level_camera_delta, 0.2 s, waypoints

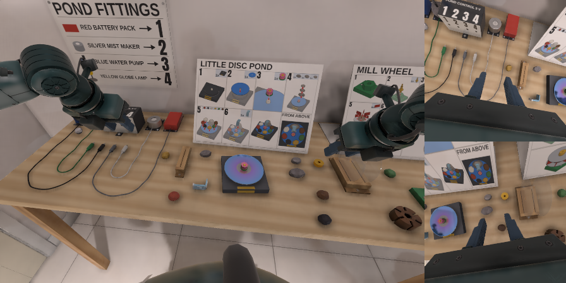R 314 314 321, 1 88 48, 100 0 -2, 40. L -243 288 391, 6 87 49, 99 0 -11, 40. Base. Camera 467, 0 66 75, 100 0 0

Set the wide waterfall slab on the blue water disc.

R500500500 L500500500 B521521500
